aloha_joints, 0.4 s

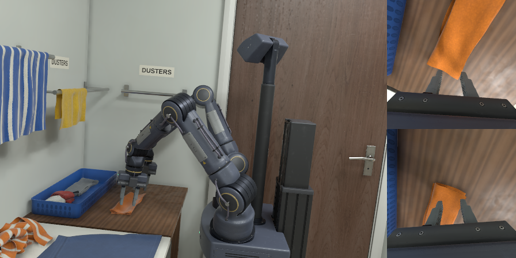R joints -12 30 -11 105 -21 41 86, 477 -200 48, 13 3 -99, -93 -36 -13, 38. L joints -25 45 5 94 -34 51 -18, 477 6 48, 12 2 -99, -93 -35 -12, 39. Torso joints 420. Base. Camera 131 1373 552, 8 -99 -13, -99 -9 8
[-0.444, 0.780, 0.088, 1.643, -0.588, 0.885, -0.310, 0.36, -0.210, 0.517, -0.192, 1.839, -0.365, 0.708, 1.497, 0.34, 0.420, 0.000, 0.000, 0.000]

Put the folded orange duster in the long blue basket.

[-0.437, 0.813, 0.059, 1.543, -0.463, 0.977, -0.138, 0.42, -0.110, 0.558, -0.066, 1.733, -0.395, 0.862, 1.216, 0.42, 0.420, 0.000, 0.000, 0.000]
